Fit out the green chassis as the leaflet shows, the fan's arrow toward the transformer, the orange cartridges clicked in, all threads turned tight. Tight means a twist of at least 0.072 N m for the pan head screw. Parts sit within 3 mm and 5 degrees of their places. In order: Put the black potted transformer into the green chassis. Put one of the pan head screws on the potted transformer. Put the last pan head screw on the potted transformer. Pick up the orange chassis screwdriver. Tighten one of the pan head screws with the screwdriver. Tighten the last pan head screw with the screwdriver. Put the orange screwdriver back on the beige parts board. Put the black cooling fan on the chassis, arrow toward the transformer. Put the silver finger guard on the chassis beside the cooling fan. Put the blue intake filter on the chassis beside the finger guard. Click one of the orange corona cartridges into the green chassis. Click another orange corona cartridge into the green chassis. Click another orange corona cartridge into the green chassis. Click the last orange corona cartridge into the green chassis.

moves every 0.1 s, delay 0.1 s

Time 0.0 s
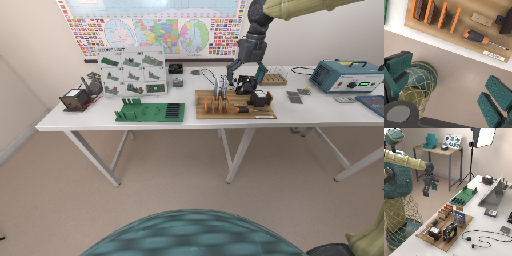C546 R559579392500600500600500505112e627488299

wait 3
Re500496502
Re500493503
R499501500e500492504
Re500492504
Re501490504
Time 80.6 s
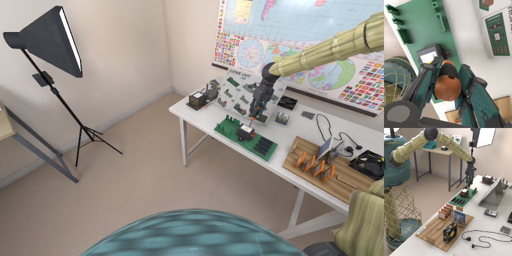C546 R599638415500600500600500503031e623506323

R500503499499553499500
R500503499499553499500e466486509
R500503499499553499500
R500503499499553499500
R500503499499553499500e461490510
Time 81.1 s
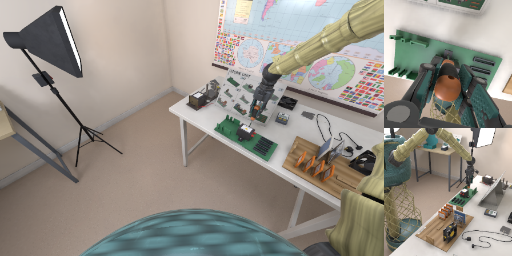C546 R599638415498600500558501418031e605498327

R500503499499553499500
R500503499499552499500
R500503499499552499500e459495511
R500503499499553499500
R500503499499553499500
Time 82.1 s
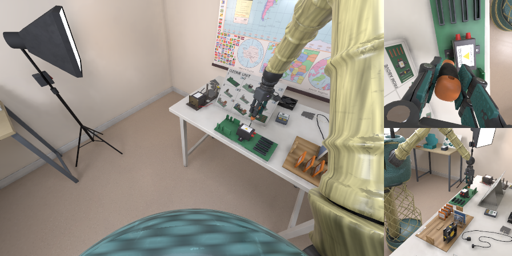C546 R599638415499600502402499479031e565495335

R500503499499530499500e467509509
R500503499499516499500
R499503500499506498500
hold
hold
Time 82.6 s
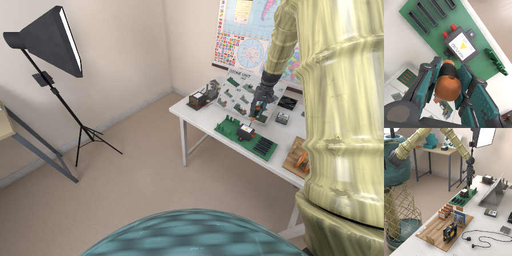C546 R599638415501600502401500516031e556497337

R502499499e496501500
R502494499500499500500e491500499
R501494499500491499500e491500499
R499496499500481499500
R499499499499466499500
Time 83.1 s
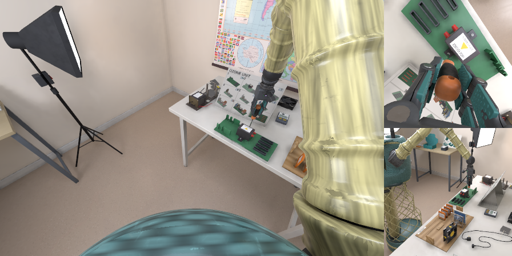C546 R599636414501600501400501506031e555496336

R500499500499454500500
R501500500500449501500
R500499500500448501500
R499499499500449500500e542495491
R499499499500449500500
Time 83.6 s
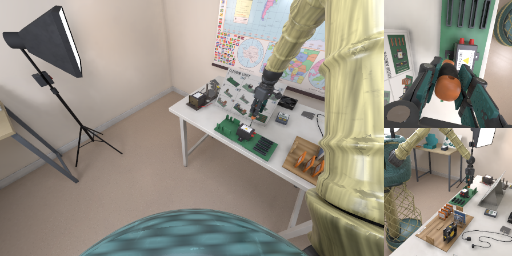C546 R599636414500600501432500427031e574493332

R500499499500449501500
R500500500500448501500
R500500500500448500500
R499499500500448500500e538506492
R499499500500449500500
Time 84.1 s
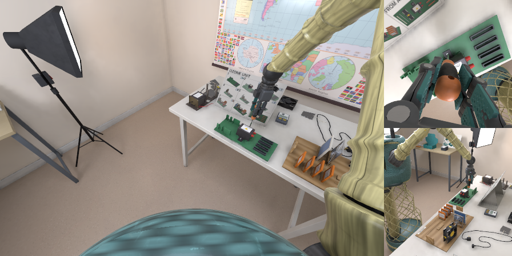C546 R599637414499600500524500403031e595494328

R500499500500449500500e537510493
R499499500499448500500
R499500500500448500500
R499500500500449500500e535515493
R499499500500448500500
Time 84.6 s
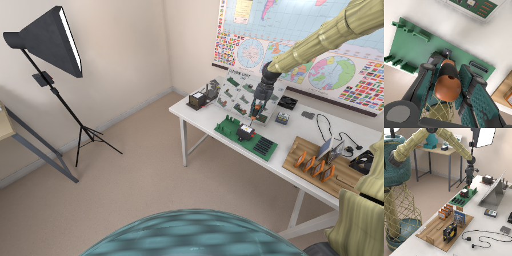C546 R599637414500600499594499466031e614501324

R500499500500449501500
R499500500500449501500
R498500500500448500500e527518495
R498500500500448500500
R499499499500448500500
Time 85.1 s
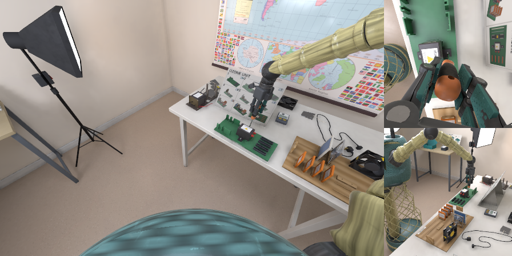C546 R599636415501600499580500560031e629510321

R499499499500448500500e523519495
R499500500500449500500
R499500500500449500500
R498499500500448500500e519518496
R498499499500448500500
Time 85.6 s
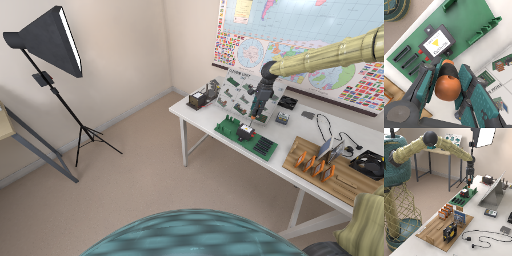C546 R599636415502600500495500600031e640519319

R499500499500448500500
R499499500500448501500e515518496
R499500499500449500500
R499500499500450500500
R499499499500459500500e509513499
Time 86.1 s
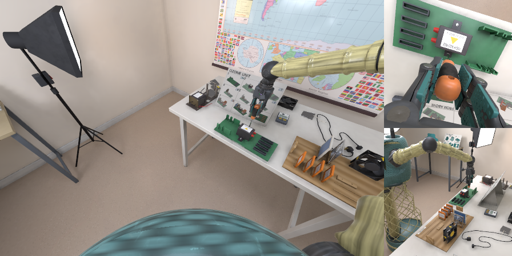C546 R599636415501600501414500551031e647528317

R499499500500471500500
R499499500500484500500
hold
hold
R499502499500500500500
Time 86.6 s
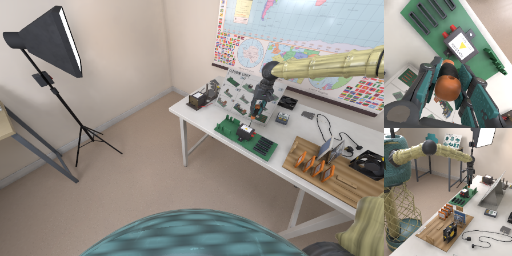C546 R599636415501600501401501516031e649530316

R499504498
R499505499
R499505499500501500500
R499503499500509500500
R500503499500520500500e497498502
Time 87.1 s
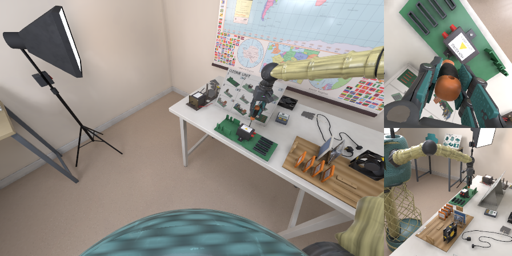C546 R598638415501600502402501518031e649530317

R500503500499534500500
R500503501499546500500e489489505
R500503500499552500500
R500503499500553500500e486486505
R500503499500553499500
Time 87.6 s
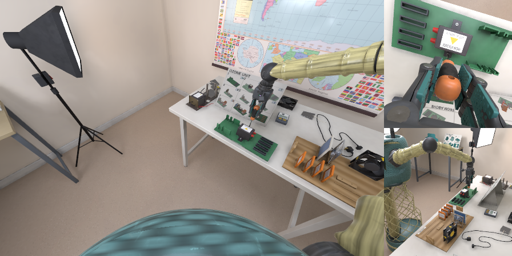C546 R599638415501600501441500581031e644524318

R500503500499552499500e483485507
R500503500498552499500
R501503499499553500500e481484507
R501503498499553499500
R500503499499553499500e478485508
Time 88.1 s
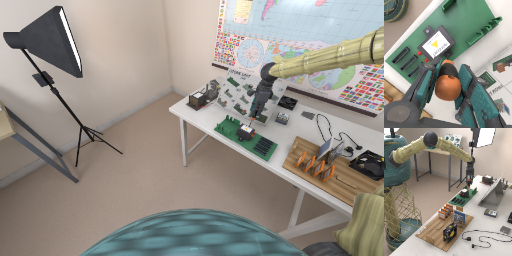C546 R599638415501600501535499594031e635515321

R500503499498553499500
R501503499498553500500
R500503499499553500500e474484507
R500503498499553499500
R500503498499553499500
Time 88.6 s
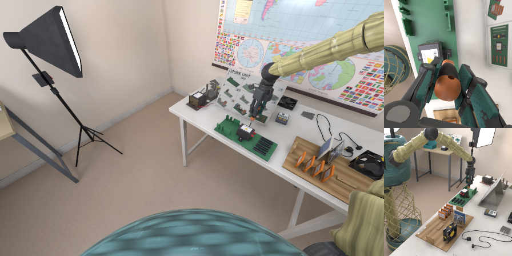C546 R599638415500600499597500523031e622506324

R500503499499552499500e470486508
R500503499499553499500
R500503499499553499500
R500504499499553499500
R500504499498553499500e462490510
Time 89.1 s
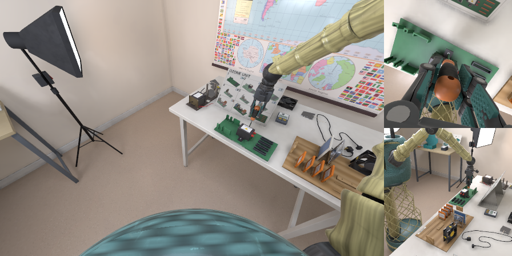C546 R599638415498600500573502431031e606498327

R500504499498553499500e462492510
R500504499498553499500e459493511
R500504499498552499500e457495511
R500504499498553499500e456497511
R500504498498553499500e456499511
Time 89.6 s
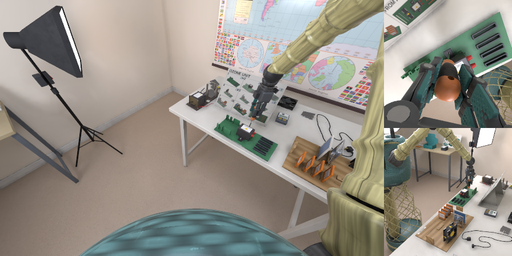C546 R599638414498600502483501401031e586493330

R500504498499553499500e456501511
R500504499499553499500e456503511
R500504499499553500500
R499504500499553500500
R499504500499551499500
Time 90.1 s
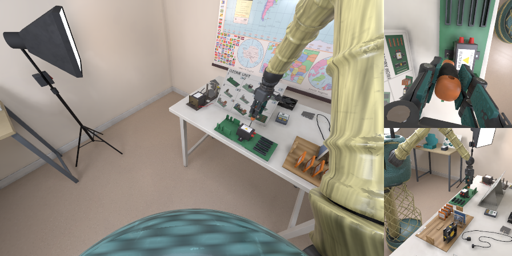C546 R599638414499600503408500460031e565494335

R499504500499541499500
R499504500499530498500
R500504500499517499500
R500504500
hold
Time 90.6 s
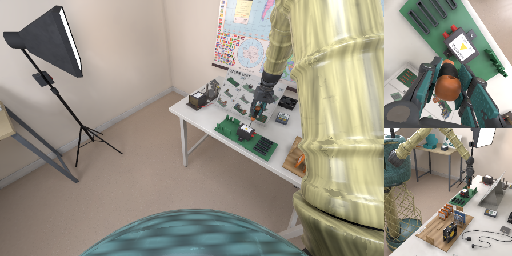C546 R599638414500600502401500516031e554497337

hold
R500499500e498499499
R500494500499499499500e499497497
R500494500499491499500
R500496499500480499500
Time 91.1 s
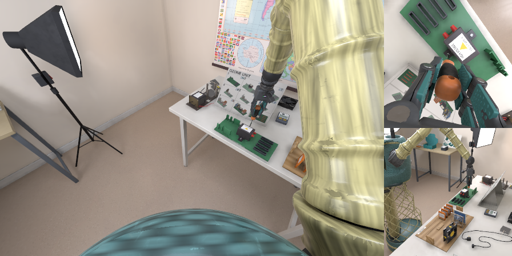C546 R599636414501600501401501510031e554496336

R500499499500466500500
R500500500500455500500
R500500500500450501500e542492491
R500499500500448501500
R500498500500448500500
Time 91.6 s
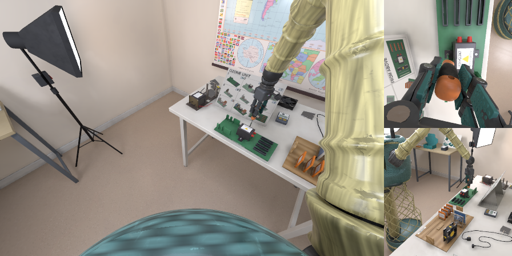C546 R599637414499600502425501433031e572493332

R499499500500449500500e541499492
R499500500500449500500
R500500500500448501500
R500499500500448501500e540506492
R500499500500448500500e539508492
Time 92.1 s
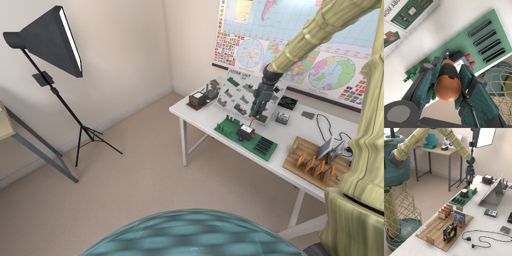C546 R599637414498600500514500401031e593494328

R499499500500448500500
R499499500500449500500e536511494
R499500500500449500500
R499500500500449500500e533514494
R499500500500449500500
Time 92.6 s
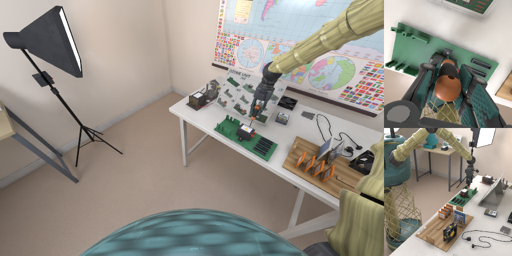C546 R599637414499600499590500457031e612500325

R499499500500448500500e531517494
R499499500500448500500
R499500500500448500500
R499500500500448500500e527518495
R498499500500448500500
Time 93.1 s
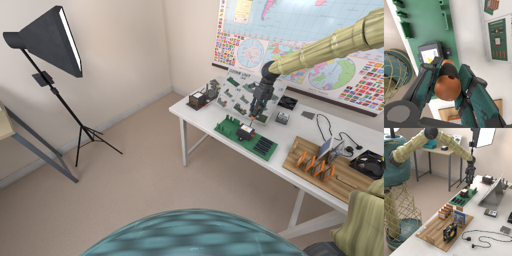C546 R599637415501600498586500552031e628509322

R499499499500449500500
R499500499500449500500e522519496
R498500499500448500500
R499500500500448500500
R499499500500448500500e518518496
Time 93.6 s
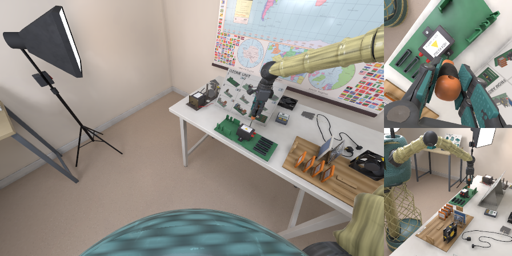C546 R599637415503600500504500600031e639518319

R498499499499448500500
R499499499500448500500
R499500499500448500500e515517495
R499500499500449500500
R500499500500451500500
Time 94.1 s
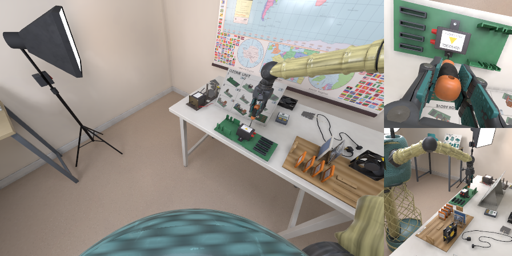C546 R599636414502600502419501559031e647527317

R499499500500459501500
R499500499500470500500e508511498
R499499500500484500500
hold
hold
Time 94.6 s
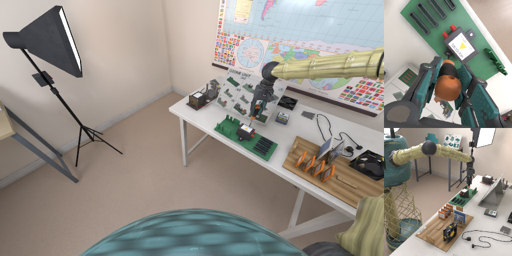C546 R599636415501600502401501516031e650531316

hold
R499502499
R499504499
R499505500499500499500
R499504500499502499500
R499502500500509500500
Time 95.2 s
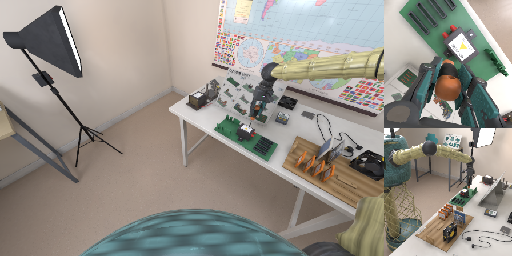C546 R598638415501600501401501516031e649531317

R500502499500519500500
R500502499500534500500e494492502
R499502500500546500500
R499503500500552499500e487486505
R500503500500553499500
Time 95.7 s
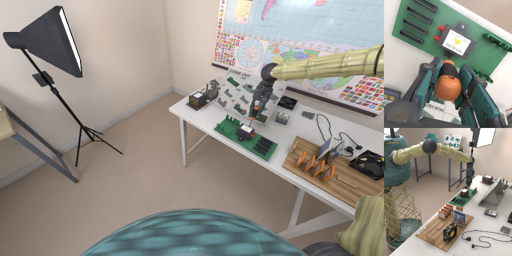C546 R598638415502600501426500568031e646526318

R500503499500552500500
R501503499500552500500e485485505
R500503500499553499500
R500503500499553499500e481484506
R500503499499553499500
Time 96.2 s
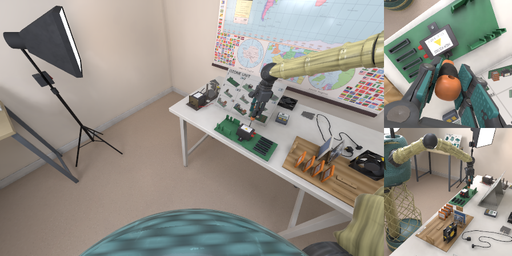C546 R598638415501600500516500599031e637518320

R501503498500553499500e480484506
R501503498499553499500
R501503499499553499500
R500503499499553499500e473482507
R500503498499552499500
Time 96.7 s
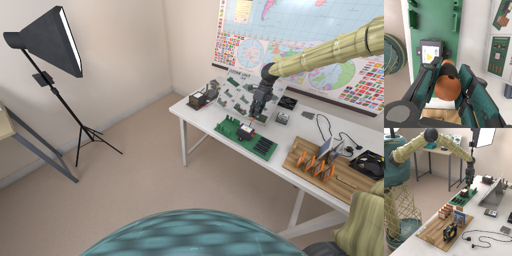C546 R599638415500600499591500541031e626508323

R500503498500553499500
R500503499499553499500
R500503499499553499500e467486509
R500503499499553499500
R500503499499552499500
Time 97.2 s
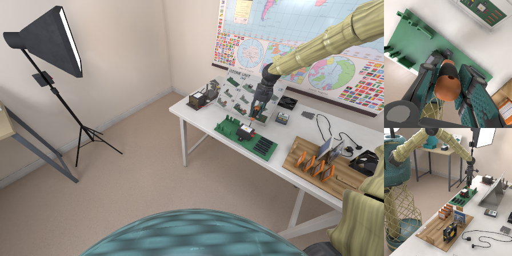C546 R599638415499600500584501446031e611500326

R500503499499552499500
R500503499499553498500e460490510
R500503499499553498500
R501503499499553499500
R501503499499553499500
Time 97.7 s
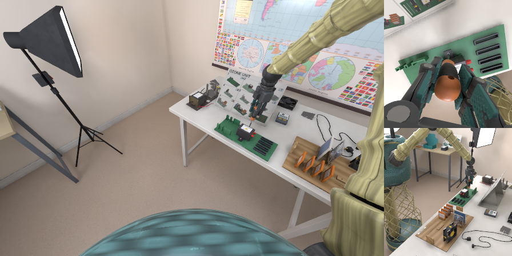C546 R599638415499600501502501400031e591494330

R500503499499553499500
R499503499499552499500e458501510
R500503499500552499500
R500503499500553499500
R500503499500553499500
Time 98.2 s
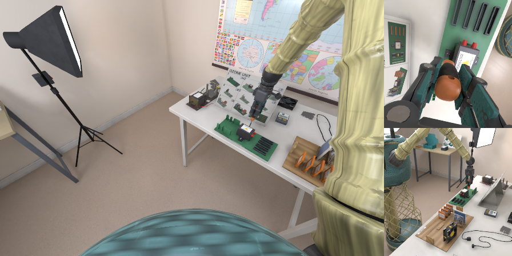C546 R599638414499600502418501443031e570494334

R499503500499551499500e458509510
R500503500499542499500
R500503500500530499500
R500503499500516499500
hold
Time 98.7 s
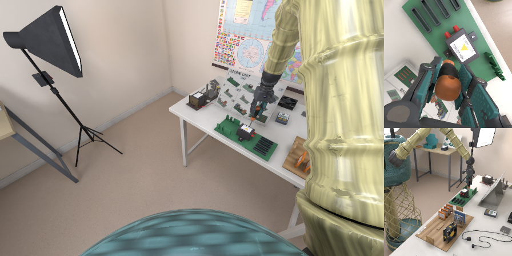C546 R599638414500600502401500514031e555497337

R500503500499502499500
R501503500499501499500
hold
hold
R501498499
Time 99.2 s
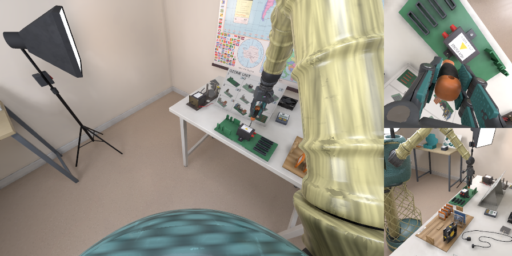C546 R599638414501600502401500516031e555497337

R501494499500499499500
R500494500500491499500
R499497499500480499500
R499499499499466500500
R500499500499454500500e537492492
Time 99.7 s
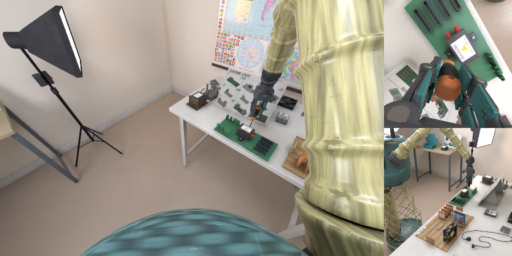C546 R599637414502600502400502494031e560495336

R500499500500449500500
R500499499500449501500
R499499500500449501500
R499499500500448500500e542500492
R500500500499448500500
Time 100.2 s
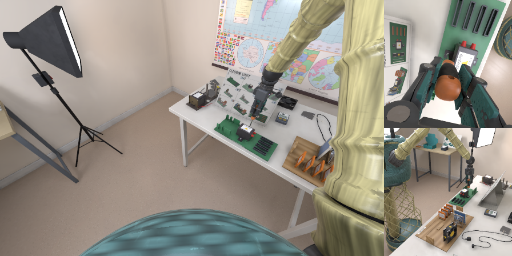C546 R599637414500600501448501415031e581492331

R500500500499449500500
R500499500500449500500e539505492
R499499499500448500500
R500499499500448500500
R500500500500449500500e538512493
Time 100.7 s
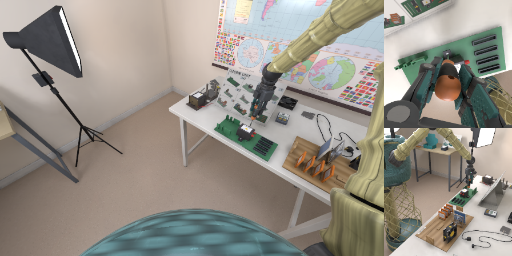C546 R599637414500600500543500410031e601496327

R499500500499449500500
R499500500499448500500
R499499500500448501500
R499499500500448501500e533518493
R499499500500448500500
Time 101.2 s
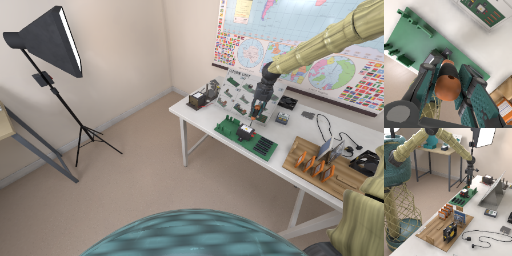C546 R599637414500600499599500485031e620504323

R499500500500448500500e528519495
R499500500500448500500
R499500500500448500500e525519496
R499499500500448500500
R499500499500451500500e520518496
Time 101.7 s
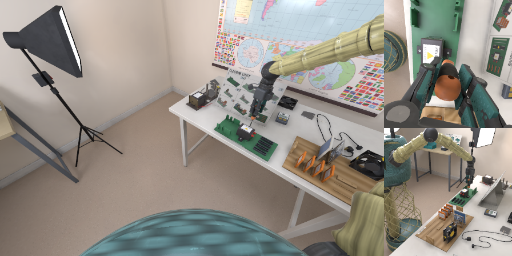C546 R599637415501600499566500575031e634514320

R498500499500460500500
R498499500500470500500
R499499500500484500500
R499499500500495500500
R499499499
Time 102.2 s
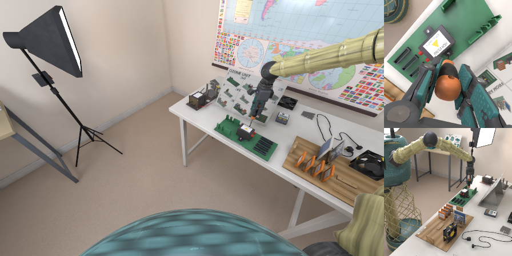C546 R599637415502600500516500599031e638518319

hold
hold
R499502500
R498504500
R499505500
R499504500500501500500
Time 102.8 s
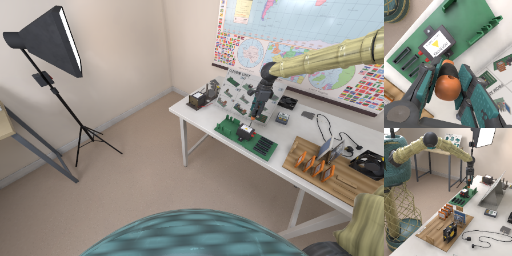C546 R598638415502600500516500599031e638518320

R499502499499509500500e499502503
R500502499499521500500
R500503499499536501500
R500503499500549500500e482486505
R499503499500555500500
